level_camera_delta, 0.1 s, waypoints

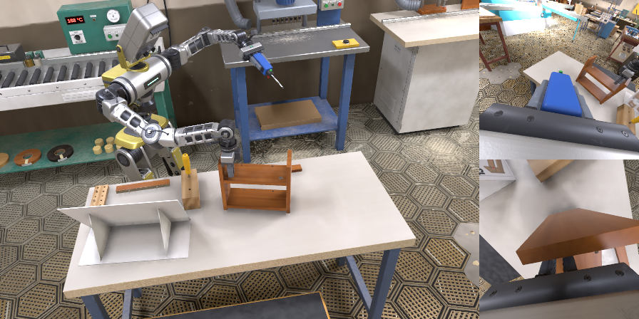R -102 1006 1205, 0 100 0, 14 0 99, 12. L 59 788 1715, 53 41 -74, -81 0 -59, 42. Base. Camera 1194, -4 62 79, 100 7 0

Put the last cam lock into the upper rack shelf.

R500507500500501499488 L500499500500501500490
